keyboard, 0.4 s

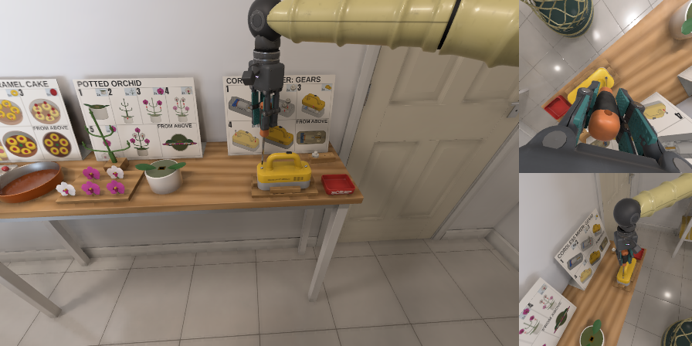R 14 265 589, -1 100 0, -61 -1 79, 30. Camera 513, 0 61 79, 100 0 0

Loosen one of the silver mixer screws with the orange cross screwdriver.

> a1 s4 k1 e47 x9
